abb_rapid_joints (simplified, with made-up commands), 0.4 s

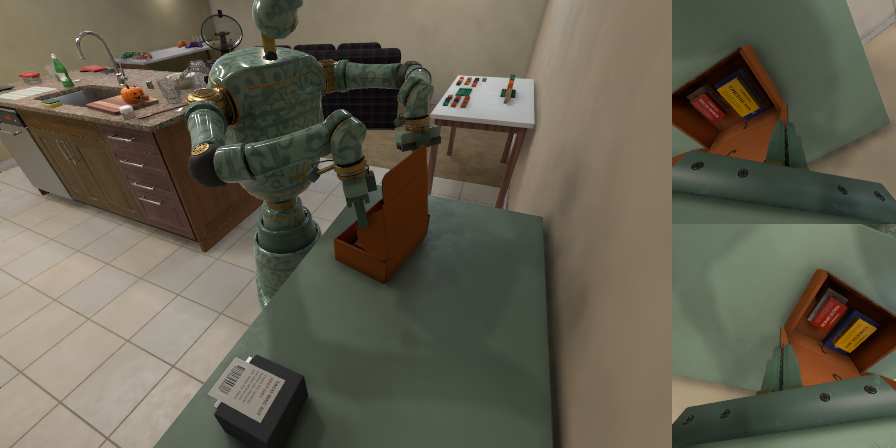R joints 92 34 -72 83 114 -113 38, 604 -196 198, 19 7 -98, -70 71 -9, 2. L joints 102 24 -87 86 115 -104 58, 580 96 198, 21 -4 -98, 58 81 9, 2. Torso joints 290. Base. Camera 974 -658 638, -56 57 -60, 73 68 -5
T_ROB_R: MoveAbsJ [91.7,34.3,-71.7,83.1,113.6,-113.2,38.2], v10, fine, tool0;
T_ROB_R: g_MoveTo 1.8;
T_ROB_L: MoveAbsJ [101.6,24.2,-87.4,85.7,115.0,-104.0,58.2], v10, fine, tool0;
T_ROB_L: g_MoveTo 1.8;
Set_torso [289.9];
Set_base [0.0,0.0,0.0];

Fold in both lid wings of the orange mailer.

T_ROB_R: MoveAbsJ [92.9,36.7,-77.0,94.6,107.3,-107.3,73.8], v150, fine, tool0;
T_ROB_R: g_MoveTo 0.0;
T_ROB_L: MoveAbsJ [105.1,22.2,-94.0,92.6,109.6,-99.4,94.5], v80, fine, tool0;
T_ROB_L: g_MoveTo 0.2;
